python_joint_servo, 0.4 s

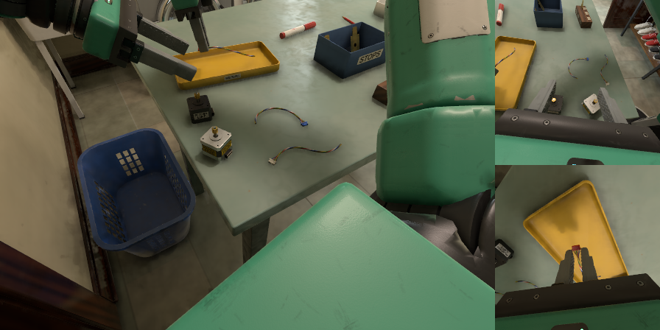R joints -47 142 45 84 120 -90 -21, 627 -350 69, -10 -13 -99, 78 -62 0, 13. L joints 139 0 -128 91 29 47 -92, 458 -213 150, -33 -74 -58, -92 40 0, 69. Torso joints 358. Camera 113 -51 344, 49 -41 -77, -64 -77 0
right.servo_j([-0.826, 2.474, 0.787, 1.463, 2.097, -1.562, -0.375])
right.gripper.move(0.013)
left.servo_j([2.430, 0.002, -2.235, 1.592, 0.504, 0.820, -1.607])
left.gripper.move(0.069)
torso.move(0.358)

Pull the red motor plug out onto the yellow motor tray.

right.servo_j([-0.879, 2.484, 0.776, 1.492, 2.078, -1.488, -0.341])
right.gripper.move(0.000)
